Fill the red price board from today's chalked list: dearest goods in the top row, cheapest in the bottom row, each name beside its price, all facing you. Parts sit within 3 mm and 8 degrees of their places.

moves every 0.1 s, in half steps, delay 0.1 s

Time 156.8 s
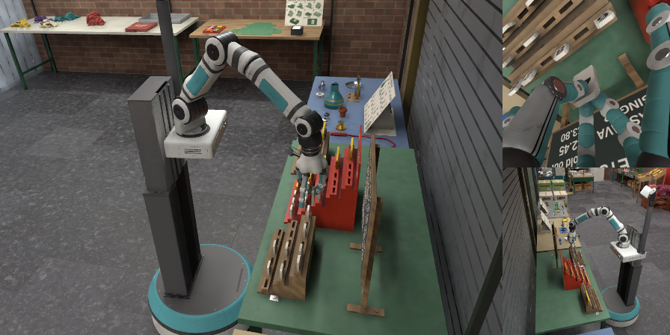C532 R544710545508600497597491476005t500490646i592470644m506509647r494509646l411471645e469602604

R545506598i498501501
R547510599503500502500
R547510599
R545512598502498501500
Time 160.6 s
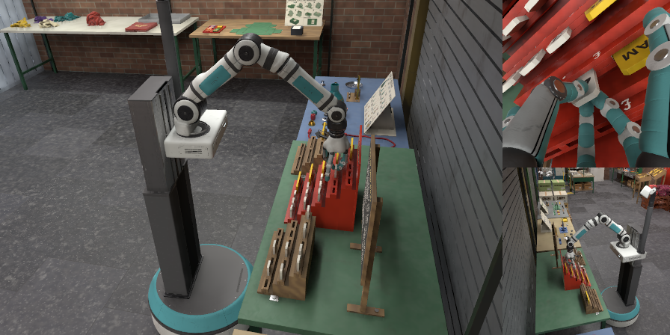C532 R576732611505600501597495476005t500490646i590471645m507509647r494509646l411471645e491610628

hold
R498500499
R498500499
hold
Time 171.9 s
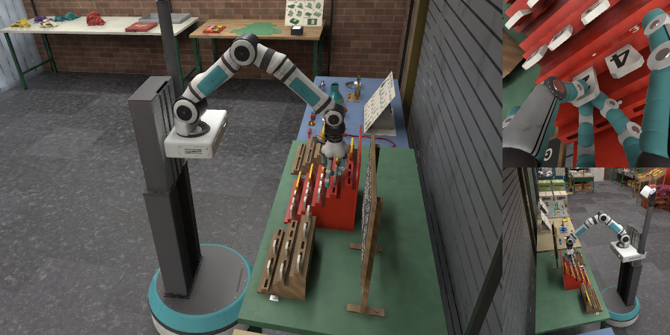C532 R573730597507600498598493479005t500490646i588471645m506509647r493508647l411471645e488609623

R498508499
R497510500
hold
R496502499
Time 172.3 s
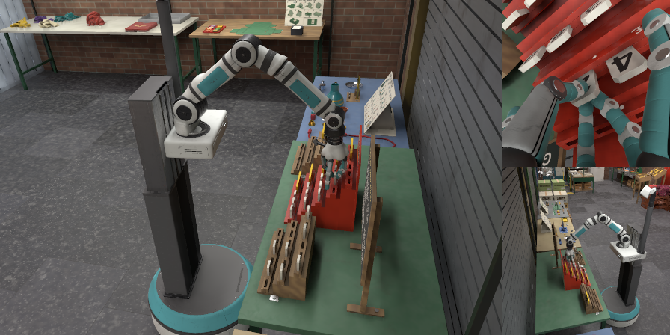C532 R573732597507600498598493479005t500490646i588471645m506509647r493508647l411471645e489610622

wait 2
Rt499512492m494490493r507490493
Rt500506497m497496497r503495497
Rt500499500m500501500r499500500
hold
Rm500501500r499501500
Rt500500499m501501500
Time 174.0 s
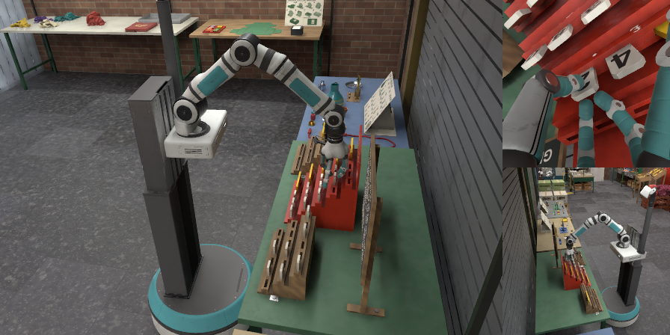C532 R573729597507600498598493479020t500482647i610464632m510514646r489514647l389464631e488609623

R475470469i502499498
R455488442
R441506422
R435514413498502499500
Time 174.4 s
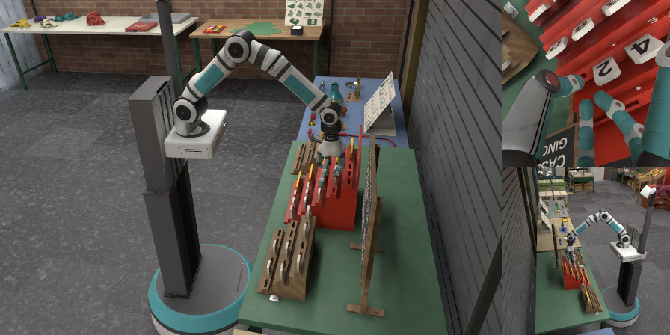C532 R566725589507600498598493479020t500482647i612463630m510515646r489514647l388464630e483605621

R433518412
R434520414
R434520414
R434520414501500498500
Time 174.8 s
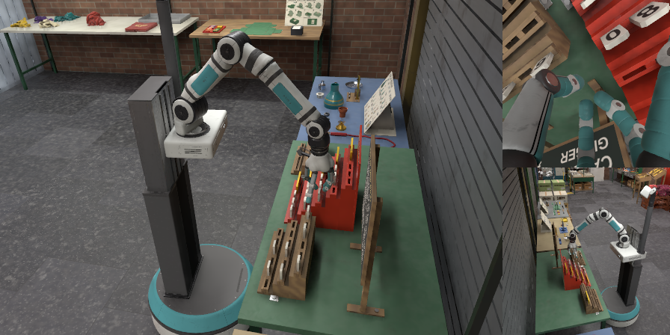C532 R553729570508600498597492479020t500482647i613463629m510515646r489514647l388464630e478604613

R434518414500502497500
R432518413
R434518414
R434518414
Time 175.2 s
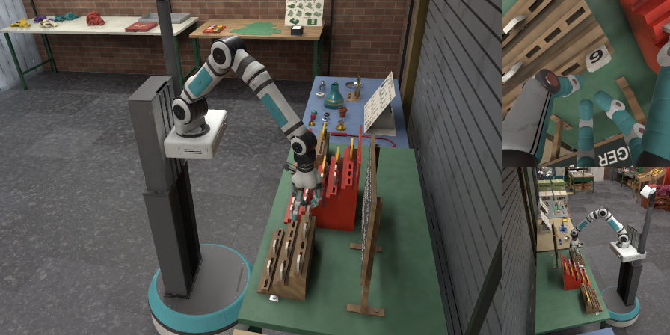C532 R539733551509600498597491478020t500482647i613463629m510515646r489514647l388464630e474605604

R434520414498502499500
R435524415
R440536423
R445550433500500500500
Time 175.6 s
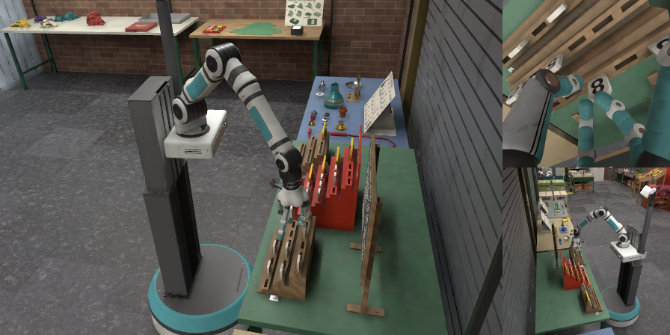C532 R525739533510600498597490477020t500482647i613463629m510515646r489514647l388464630e469609594

R463558453
R481558476498500499500
R492548494
R497532500
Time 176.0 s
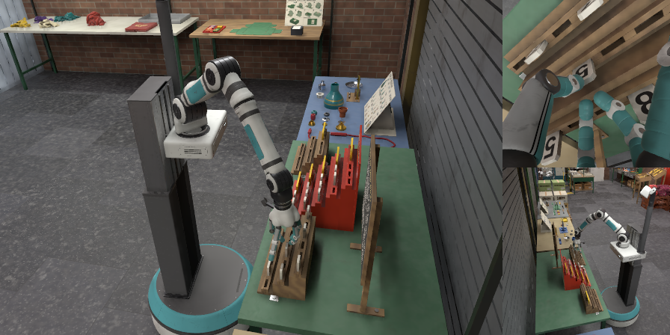C532 R519751524510599498597490477020t500482647i613463629m510515646r489514647l388464630e469617585

R498524503
R498522503
R499514502
R499504502
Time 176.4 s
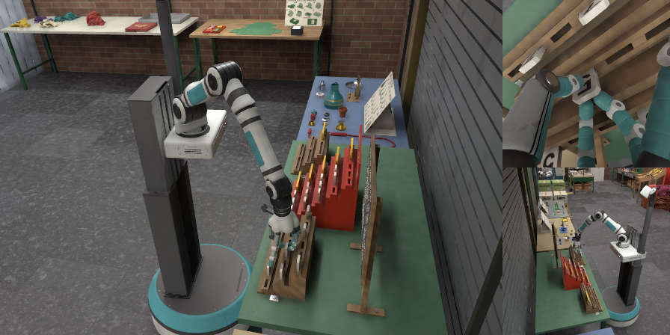C532 R518757524510599498597490477020t500482647i613463629m510515646r489514647l388464630e470620582

hold
hold
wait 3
R499498504
hold
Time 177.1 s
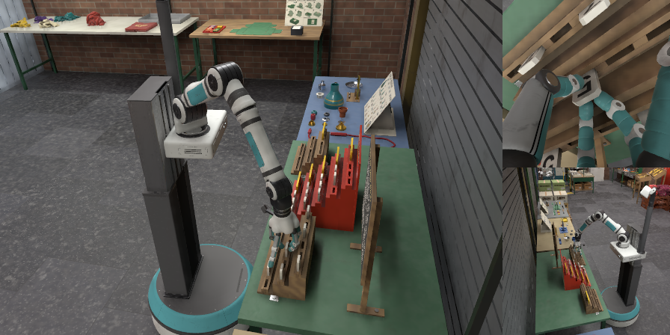C532 R518757524510599498597490477020t500482647i613463629m510515646r489514647l388464630e471621582

hold
hold
Rt500503500m500499501r502498500
Rt500506500m498497501r503496500
Rr503496500
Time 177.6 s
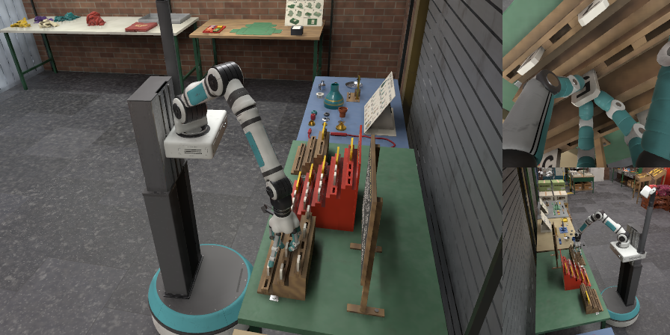C532 R519757524510599498597490477018t500484647i613463629m510514647r490514647l388464630e471621582

Rt500506500m497495500r503495500
Rt500506499m496495499r503495499
Rm496495499r502497499
Rt500503498m498498498
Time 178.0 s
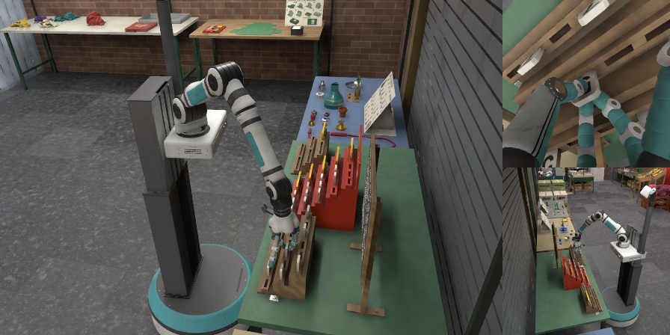C532 R519757524510599498597490477008t500489648i613463629m508511648r493510648l388464630e471621582

R499498502t500508495i498501502m496494496r505493496l501500501
Rt500513492i495502504m494490493r508490493l504501504
Rt500515490i493503506m492489492r509488491l507502506
R499494502t500515491i494502505l507502506
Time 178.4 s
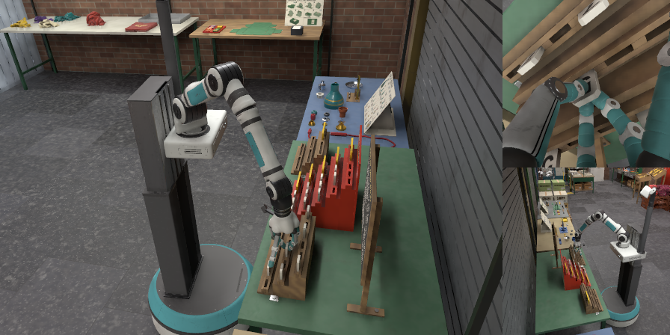C532 R519757524510599498597490477006t500490647i609464632m507510647r494509647l390464632e471621582

R499482502i494502505l506502505
R499470502i494502505l506502505
R499462502i494502504r507489492l505502504
R501452506i494502504
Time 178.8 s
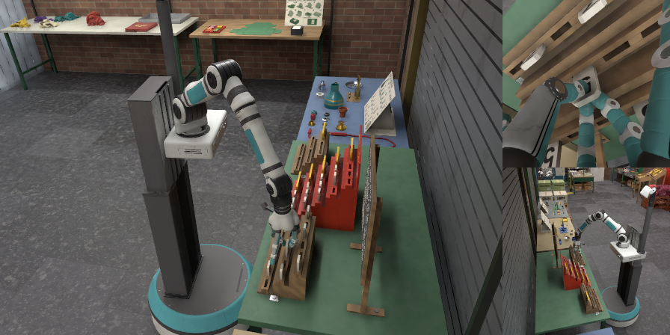C532 R519753524510599497597490477005t500490647i603467638m507509647r494509647l397466638e470619583

R505434511
R511416518i494502503l501500501
R524410532
R537416547500500503500i495501503
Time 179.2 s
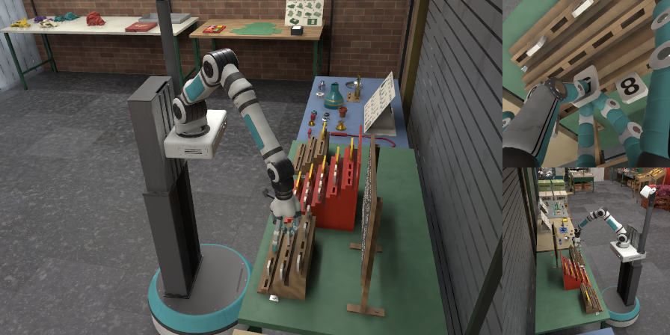C532 R521739527510599497597489477005t500490647i596469642m506509647r494509647l400468640e467611589

R551430562i495501502
R558446573500500503500
R564464579
R567474581502500501500
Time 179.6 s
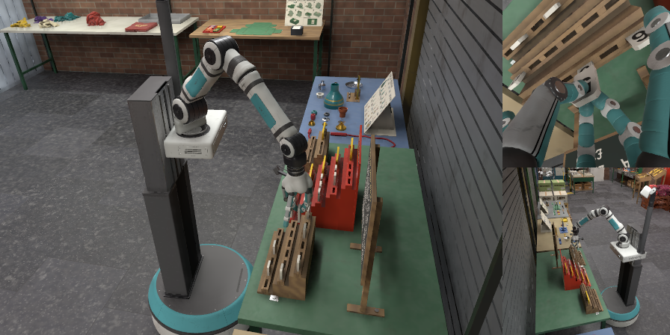C532 R532725540508600497597491477005t500490647i590471645m506509646r494509647l400467640e468604599

R568482582502500501500
R567486584500500503500
R569488585
R570486584502500501500
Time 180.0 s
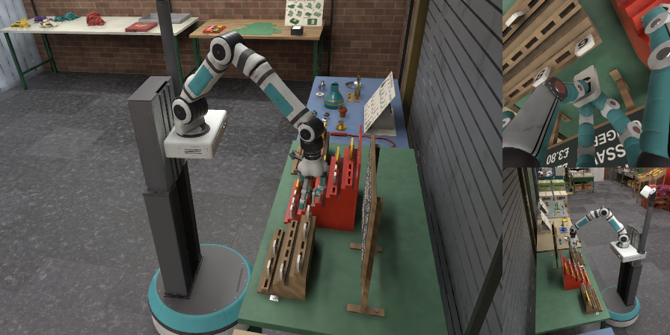C532 R547722558506600497597493477005t500490647i589471645m506509646r494509647l400467640e473603608

R568486582
R567488581502500501500
R562492578
R555498567
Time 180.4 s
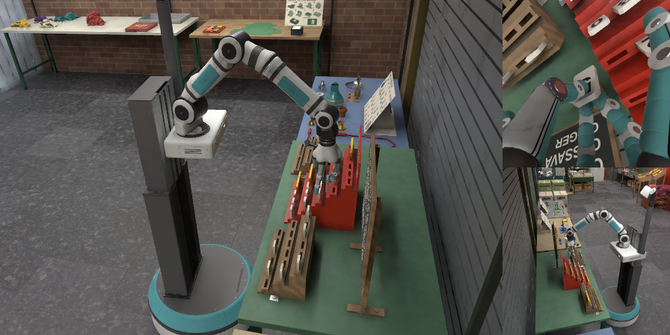C532 R562720576505600498597495477005t500490647i589471645m506509646r494509647l400467640e479604615

R537512547
R521522525
R507526510
R500518503
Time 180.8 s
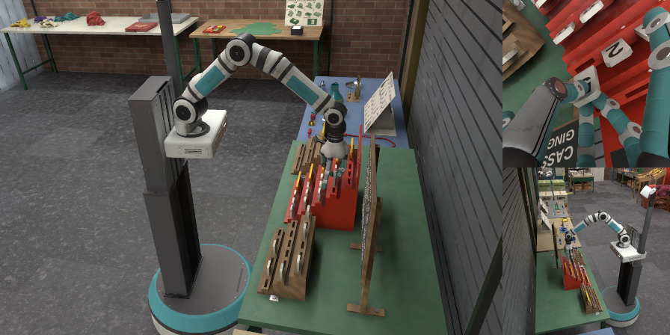C532 R570723585505600498597495477005t500490647i589471645m506509646r494509647l400467640e485607618

R496510499
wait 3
Rm494489493r507488492
hold
R497498498
hold
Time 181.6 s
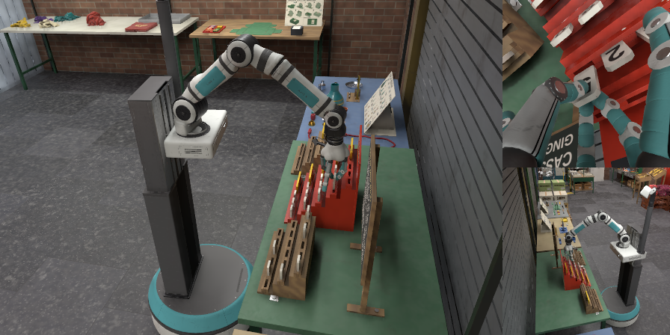C532 R570725585505600498597494477005t500490647i589471645m507509646r494509647l400467640e486608618

hold
hold
R498500499500498500500
R498504499
R497508500500498500500
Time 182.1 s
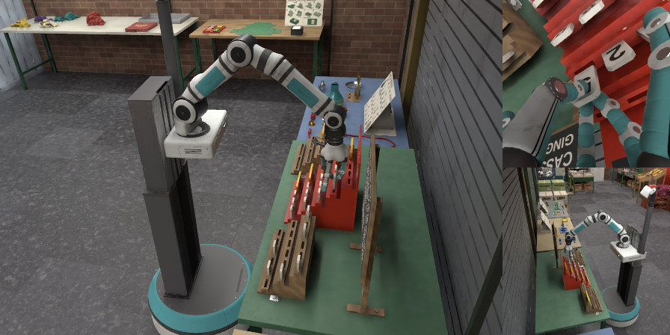C532 R570725584505600498597494477005t500490647i589471645m507509646r494509647l400467640e486608618

R497508500
R497508500
R497510500
R497510500
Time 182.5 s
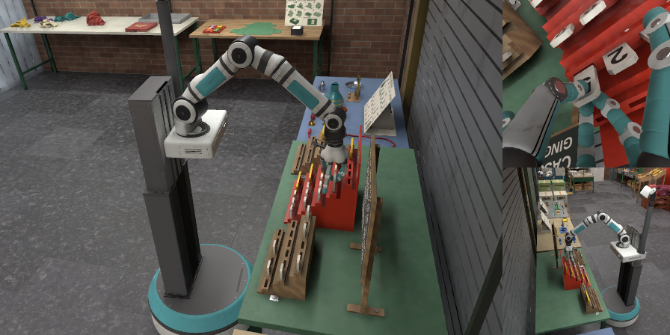C532 R570727584505600498597495478005t500490647i589471645m507509646r494509647l400467640e487609617

R497510500
R498510499
R498510499
R498510499
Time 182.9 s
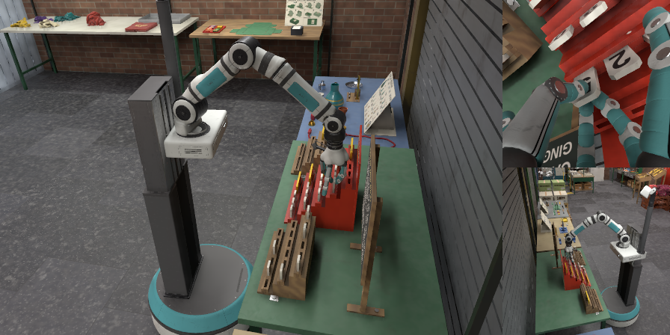C532 R570730584505600498597495478005t500490647i589471645m507509646r494509647l400467640e488610617

R497510500
R497508500
hold
hold
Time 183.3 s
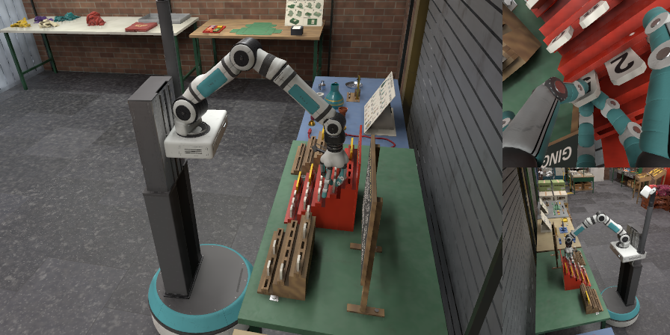C532 R570732584505600498597495478005t500490647i589471645m507509646r494509647l400467640e488611617

Rt500513492m494490494r505489493
Rt500506496m497496497r502495497
Rt500499500m501500500r500501500
hold
Rm501501500r500501500
Rt500500499r499501500
Rt500498500m501502500r499501500
Rt500494499i504499498m503505499r496504499l498499498
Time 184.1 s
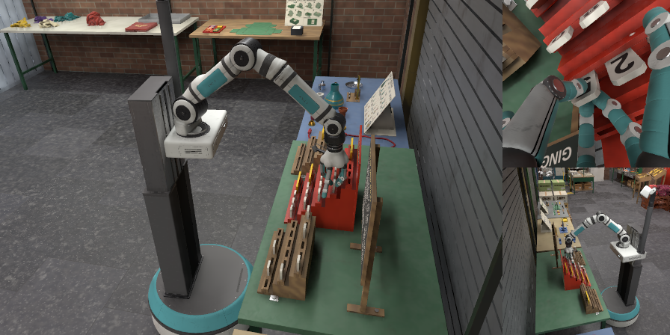C532 R570732584505600498597495478009t500488647i589471645m508511647r493511647l400467640e488611617

Rt500494500i514496492l493498494
Rt500496500i516495491m502503500r498503500l492498494
Ri513496492m501500501l490497492
R497488500i511497492l493498494
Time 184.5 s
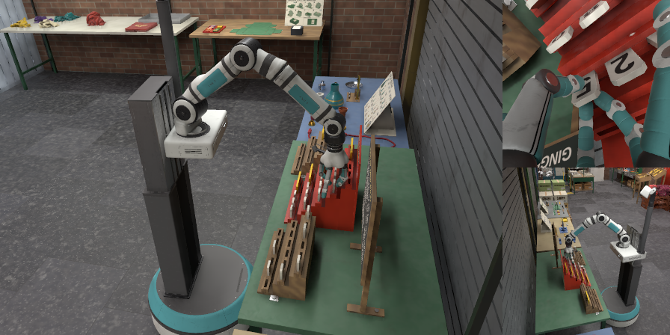C532 R570733584505600498597495478019t500482647i600467639m510515646r490514646l395466636e489611617

R498474499i508498493l495498496
R495462496i506498495
R490458490
R476472468i503499497
